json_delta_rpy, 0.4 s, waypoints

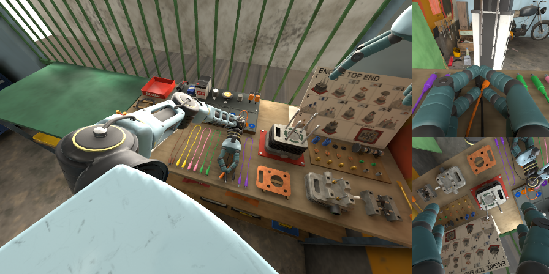R 547 -25 1228, 0 0 -100, 0 100 0, 112, tips 19 -66 131, 19 66 131, -19 66 131, -19 -66 131. L 339 148 846, -86 -43 -26, -45 90 -1, 0, tips 19 4 132, 19 -7 133, -19 -7 132, -19 11 131. Base. Head 43 54. Camera 107 50 1400, 43 40 -81, 68 -74 0

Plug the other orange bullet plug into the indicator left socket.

{"right": {"position": {"x": 1.1, "y": 0.8, "z": -0.3}}, "left": {"position": {"x": 0.0, "y": 0.3, "z": 0.3}, "rotation": {"roll": 0.2, "pitch": -0.1, "yaw": 0.0}, "thumb": {"thumb_x": 0.0, "thumb_y": -8.5, "thumb_z": -4.4}, "index": {"index_x": 0.0, "index_y": 12.6, "index_z": -5.7}, "middle": {"middle_x": 0.0, "middle_y": 11.9, "middle_z": -5.0}, "ring": {"ring_x": 0.0, "ring_y": -9.0, "ring_z": -2.9}}, "base": {"forward": -0.1, "left": 0.0, "turn_left": 0.0}, "head": {"pan": -0.3, "tilt": -0.2}}
